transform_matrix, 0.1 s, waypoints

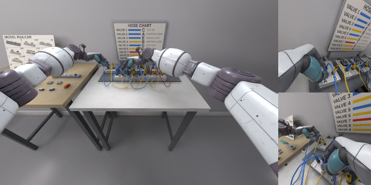R 929 127 928, -29 67 -68, 92 38 -3, 0, tips 21 45 152, 25 71 154, 8 56 78. L 1048 286 931, -5 -73 -69, -100 8 -2, 0, tips 22 -43 152, 24 -70 154, 8 -55 79. Base. Head 0 40. Camera 253 -1 1271, 77 0 -64, 0 -100 0
right matrix: -0.240 0.925 -0.295 0.929 0.635 0.379 0.673 0.127 0.734 -0.025 -0.679 0.928; gripper: 0.000; thumb: 0.021 0.045 0.152; index: 0.025 0.071 0.154; middle: 0.008 0.056 0.078
left matrix: -0.067 -0.997 -0.049 1.048 -0.682 0.081 -0.727 0.286 0.728 -0.015 -0.685 0.931; gripper: 0.000; thumb: 0.022 -0.043 0.152; index: 0.024 -0.070 0.154; middle: 0.008 -0.055 0.079
base: 0.000 0.000 0.000
head: -0.001 0.698

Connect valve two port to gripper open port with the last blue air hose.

right matrix: -0.247 0.925 -0.290 0.929 0.645 0.380 0.663 0.127 0.723 -0.023 -0.691 0.921; thumb: 0.025 0.072 0.141; index: 0.029 0.044 0.142; middle: 0.008 0.055 0.079
left matrix: -0.085 -0.996 -0.032 1.048 -0.697 0.082 -0.712 0.286 0.712 -0.038 -0.702 0.925; thumb: 0.027 -0.072 0.141; index: 0.030 -0.044 0.142
head: -0.007 0.698
